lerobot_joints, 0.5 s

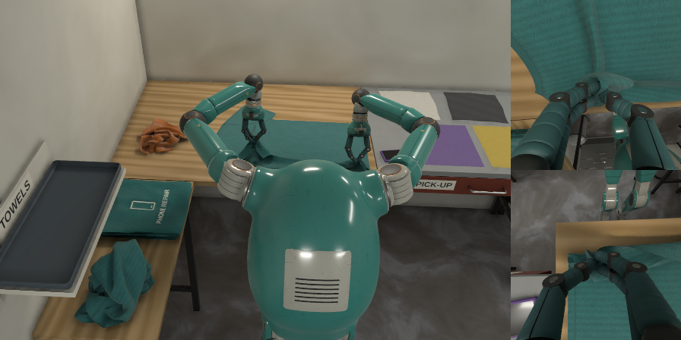R joints 105 58 -73 80 111 -106 -42, 492 -200 869, -45 0 -89, 0 100 0, 0, tips 0 -7 145, 12 7 147, -12 9 146. L joints 104 61 -62 86 -85 102 -51, 554 210 907, -10 1 -100, -17 -98 1, 0, tips 0 12 145, 12 -1 146, -12 -2 146. Torso joints 387. Base. Camera -1081 133 2074, 77 3 -63, 4 -100 0
{"right_j1.pos": 104.9, "right_j2.pos": 57.8, "right_j3.pos": -73.2, "right_j4.pos": 80.3, "right_j5.pos": 111.0, "right_j6.pos": -105.8, "right_j7.pos": -42.0, "right_grip.pos": 0, "right_thumb_x.pos": 0.0, "right_thumb_y.pos": -7.0, "right_thumb_z.pos": 145.2, "right_index_x.pos": 11.5, "right_index_y.pos": 6.8, "right_index_z.pos": 147.3, "right_middle_x.pos": -11.5, "right_middle_y.pos": 9.0, "right_middle_z.pos": 146.5, "left_j1.pos": 103.8, "left_j2.pos": 61.0, "left_j3.pos": -61.8, "left_j4.pos": 85.8, "left_j5.pos": -85.1, "left_j6.pos": 102.2, "left_j7.pos": -51.0, "left_grip.pos": 0, "left_thumb_x.pos": 0.0, "left_thumb_y.pos": 11.9, "left_thumb_z.pos": 145.2, "left_index_x.pos": 11.5, "left_index_y.pos": -1.3, "left_index_z.pos": 146.5, "left_middle_x.pos": -11.5, "left_middle_y.pos": -2.2, "left_middle_z.pos": 146.1, "t1.pos": 386.8, "forward.pos": 0.0, "left.pos": 0.0, "turn_left.pos": 0.0}

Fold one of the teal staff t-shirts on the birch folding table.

{"right_j1.pos": 106.7, "right_j2.pos": 53.1, "right_j3.pos": -78.4, "right_j4.pos": 69.2, "right_j5.pos": 113.1, "right_j6.pos": -107.3, "right_j7.pos": -48.6, "right_grip.pos": 0, "right_thumb_x.pos": 0.0, "right_thumb_y.pos": 17.1, "right_thumb_z.pos": 130.0, "right_index_x.pos": 11.5, "right_index_y.pos": -14.6, "right_index_z.pos": 136.0, "right_middle_x.pos": -11.5, "right_middle_y.pos": -10.7, "right_middle_z.pos": 136.4, "left_j1.pos": 104.0, "left_j2.pos": 54.5, "left_j3.pos": -64.0, "left_j4.pos": 72.2, "left_j5.pos": -87.9, "left_j6.pos": 101.2, "left_j7.pos": -61.2, "left_grip.pos": 0, "left_thumb_x.pos": 0.0, "left_thumb_y.pos": -13.1, "left_thumb_z.pos": 131.0, "left_index_x.pos": 11.5, "left_index_y.pos": 17.6, "left_index_z.pos": 136.4, "left_middle_x.pos": -11.5, "left_middle_y.pos": 16.0, "left_middle_z.pos": 135.7, "t1.pos": 384.9, "forward.pos": -0.2, "left.pos": 0.1, "turn_left.pos": 0.0}
